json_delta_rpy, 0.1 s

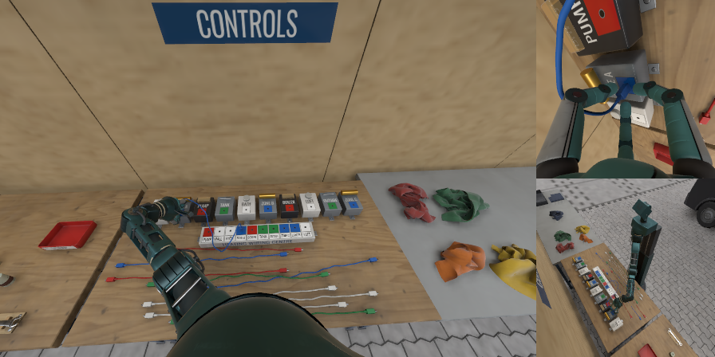R 625 321 91, 48 8 -87, -57 78 -25, 28, tips 0 -23 153, 19 11 152, -20 11 153. Base. Camera 110 -12 771, 69 -11 -72, -16 -99 0

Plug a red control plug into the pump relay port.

{"arm": {"position": {"x": -2.5, "y": -0.8, "z": 10.1}, "thumb": {"thumb_x": 0.0, "thumb_y": 1.2, "thumb_z": -0.1}}}
